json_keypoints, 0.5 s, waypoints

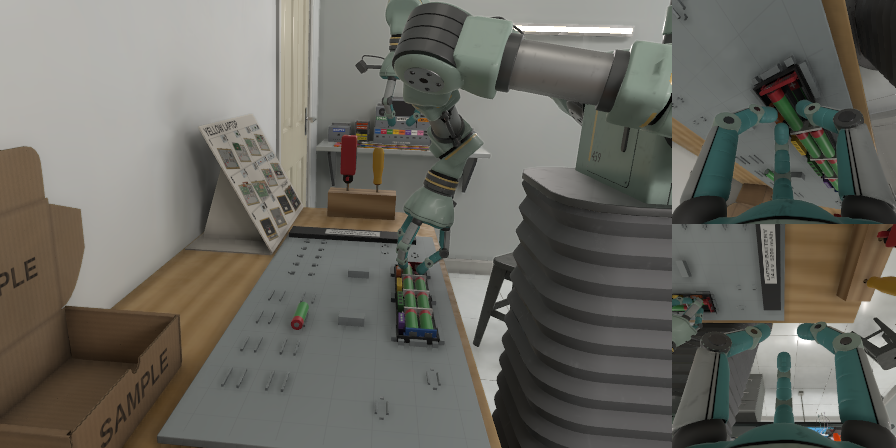R 426 -386 290, 0 0 -100, -49 -87 0, 36, tips 0 -26 147, 22 13 147, -23 13 147. L 392 -104 41, 28 1 -96, -96 1 -28, 21, tips 0 24 147, 12 -11 144, -12 -10 144. Base. Camera 450 828 376, 9 -96 -27, -99 -10 3
{"right": {"points": [425.8, -385.9, 409.8, 439.6, -361.3, 289.8, 411.8, -410.3, 289.8], "thumb": [0.0, -26.5, 146.6], "index": [22.5, 12.8, 147.0], "middle": [-22.7, 13.0, 146.6]}, "left": {"points": [358.6, -105.0, 156.5, 372.5, -104.2, 35.5, 412.3, -104.5, 47.2], "thumb": [0.0, 24.4, 147.2], "index": [11.6, -10.6, 144.0], "middle": [-12.1, -10.5, 143.6]}, "base": [0.0, 0.0, 0.000]}

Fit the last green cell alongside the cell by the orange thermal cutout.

{"right": {"points": [425.8, -386.0, 409.8, 439.5, -361.5, 289.8, 411.8, -410.5, 289.8], "thumb": [0.0, -26.0, 146.6], "index": [22.6, 12.9, 147.0], "middle": [-23.2, 13.7, 146.5]}, "left": {"points": [358.7, -105.1, 157.0, 365.3, -104.3, 33.9, 419.5, -104.7, 49.7], "thumb": [0.0, 27.2, 146.4], "index": [21.8, -13.3, 146.2], "middle": [-22.1, -13.2, 145.8]}, "base": [0.1, -0.1, 0.000]}
